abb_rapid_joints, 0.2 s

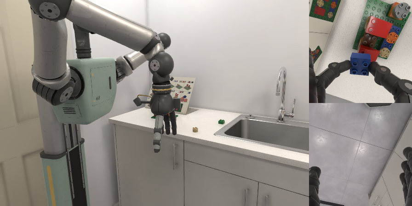R joints -33 145 40 120 -60 33 73, 462 -231 198, 0 0 -100, 0 100 0, 126, tips 0 -75 145, 23 74 147, 0 74 147, -23 74 147. L joints 125 30 87 94 70 27 -133, 218 719 159, 1 3 -100, -4 -100 -3, 25, tips 0 21 144, 23 -84 143, 0 -21 146, -23 -84 142. Torso joints 759. Base. Camera 633 -903 468, -27 94 -22, 96 27 -3
T_ROB_R: MoveAbsJ [-32.5,144.5,40.2,119.9,-59.5,33.2,73.3], vmax, fine, tool0;
T_ROB_R: g_MoveTo 126.1;
T_ROB_R: Set_thumb [0.0,-75.3,145.1];
T_ROB_R: Set_index [23.0,73.6,146.7];
T_ROB_R: Set_middle [0.0,73.6,146.7];
T_ROB_R: Set_ring [-23.0,73.6,146.7];
T_ROB_L: MoveAbsJ [125.4,30.4,87.5,94.4,69.7,26.9,-132.9], vmax, fine, tool0;
T_ROB_L: g_MoveTo 24.6;
T_ROB_L: Set_thumb [0.0,21.2,144.1];
T_ROB_L: Set_index [23.0,-84.1,143.0];
T_ROB_L: Set_middle [0.0,-21.2,146.0];
T_ROB_L: Set_ring [-23.0,-83.9,142.5];
Set_torso [758.8];
Set_base [0.0,0.0,0.0];

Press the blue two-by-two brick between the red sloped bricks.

T_ROB_R: MoveAbsJ [-32.5,144.5,40.3,120.0,-59.5,33.1,73.5], vmax, fine, tool0;
T_ROB_L: MoveAbsJ [124.7,27.7,90.7,97.0,67.5,26.1,-144.2], vmax, fine, tool0;
T_ROB_L: g_MoveTo 9.7;
T_ROB_L: Set_thumb [0.0,-5.9,131.6];
T_ROB_L: Set_index [23.0,-88.2,140.2];
T_ROB_L: Set_middle [0.0,18.9,124.2];
T_ROB_L: Set_ring [-23.0,-81.1,144.3];
Set_base [-0.1,0.0,0.0];
